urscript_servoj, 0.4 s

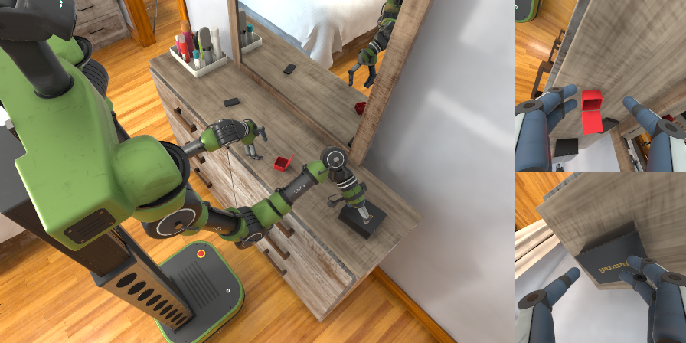R joints 7 20 96 -58 -100 -92, 597 -418 1086, 24 -32 -92, 33 91 -24, 61, tips 0 -38 146, 12 46 147, -12 36 147. L joints -31 0 118 -36 -72 -117, 531 25 1058, 37 -20 -91, 84 49 24, 65, tips 0 42 145, 12 -40 147, -12 -40 147. Torso joints 753. Camera 47 -589 2055, 33 45 -83, 78 -63 -2
servoj([0.1201, 0.3518, 1.6842, -1.0128, -1.7520, -1.6131]) # right
rq_move(131) # right
set_thumb([0.000, -0.038, 0.146]) # right
set_index([0.012, 0.046, 0.147]) # right
set_middle([-0.012, 0.036, 0.147]) # right
servoj([-0.5432, -0.0048, 2.0580, -0.6333, -1.2627, -2.0422]) # left
rq_move(123) # left
set_thumb([0.000, 0.042, 0.145]) # left
set_index([0.012, -0.040, 0.147]) # left
set_middle([-0.012, -0.040, 0.147]) # left
set_torso([0.753])

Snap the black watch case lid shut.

servoj([0.1051, 0.3607, 1.8806, -1.0632, -1.8689, -1.7889]) # right
rq_move(133) # right
set_thumb([0.000, -0.039, 0.146]) # right
set_index([0.012, 0.038, 0.146]) # right
set_middle([-0.012, 0.038, 0.147]) # right
servoj([-0.5427, -0.0035, 2.0570, -0.6321, -1.2645, -2.0434]) # left
set_index([0.012, -0.041, 0.147]) # left
set_middle([-0.012, -0.041, 0.147]) # left
